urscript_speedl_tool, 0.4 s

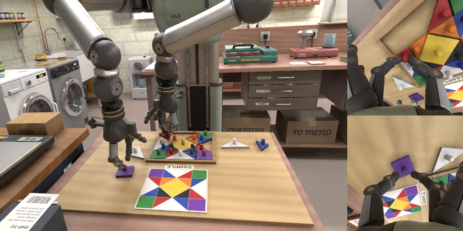R -171 388 655, 3 99 10, 31 -10 94, 23, tips 0 -21 145, 23 103 129, 0 20 147, -23 101 130. L -49 385 851, -7 99 8, 66 10 -74, 9, tips 0 15 145, 23 -95 135, 0 -12 147, -23 -95 135. Base. Camera 1243, -2 36 93, 100 6 0

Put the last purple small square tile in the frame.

speedl(in_tool([0.000, -0.004, 0.033, 0.00, 0.00, 0.00]), a=5) # right
rq_move(208) # right
set_thumb([0.000, 0.000, 0.000]) # right
set_index([0.000, 0.000, 0.000]) # right
set_middle([0.000, 0.000, 0.000]) # right
set_ring([0.000, 0.000, 0.000]) # right
speedl(in_tool([-0.001, 0.004, 0.041, 0.00, 0.00, 0.00]), a=5) # left
rq_move(255) # left
set_thumb([0.000, 0.000, 0.000]) # left
set_index([0.000, 0.000, 0.000]) # left
set_middle([0.000, 0.000, 0.000]) # left
set_ring([0.000, 0.000, 0.000]) # left
set_base([0.000, 0.000, 0.000])
